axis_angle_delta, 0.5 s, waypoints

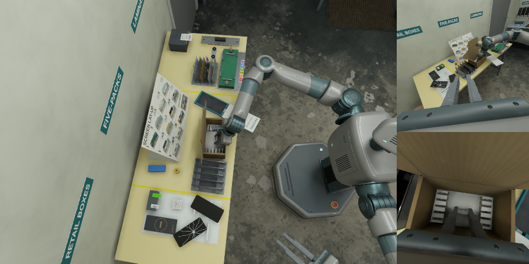R 704 -167 27, 34 -5 -94, -14 -99 0, 31. L 511 338 368, 56 -66 -50, -76 -65 -1, 22. Base. Camera 734 263 1360, 5 -34 -94, -100 6 -7

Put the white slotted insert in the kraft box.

right position: 0.0 0.0 0.0; gripper: 4.2
left position: 0.0 0.0 0.0
base: 0.0 0.0 0.0
